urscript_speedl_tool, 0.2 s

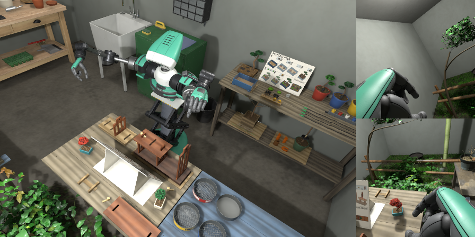R -548 911 1274, 51 74 -44, -65 -1 -76, 14, tips 15 26 124, 15 68 126, 6 43 74, -10 40 66, -21 39 59. L 109 698 755, -29 78 -56, 13 61 78, 15, tips 15 -26 124, 15 -68 125, 6 -44 74, -10 -40 66, -22 -39 59. Base. Camera 2112, 6 69 72, 100 -9 0

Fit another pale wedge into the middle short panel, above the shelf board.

speedl(in_tool([0.000, 0.000, 0.000, 0.00, 0.00, 0.00]), a=5) # right
rq_move(216) # right
set_thumb([0.000, 0.000, 0.000]) # right
set_index([0.000, 0.000, 0.000]) # right
set_middle([0.000, 0.000, 0.000]) # right
set_ring([0.000, 0.000, 0.000]) # right
set_little([0.000, 0.000, 0.000]) # right
speedl(in_tool([0.120, 0.047, 0.229, -0.51, -0.38, 0.11]), a=5) # left
rq_move(217) # left
set_thumb([0.000, 0.000, 0.000]) # left
set_index([0.000, 0.000, 0.000]) # left
set_middle([0.000, 0.000, 0.000]) # left
set_ring([0.000, 0.000, 0.000]) # left
set_little([0.000, 0.000, 0.000]) # left
set_base([0.000, 0.000, 0.00])
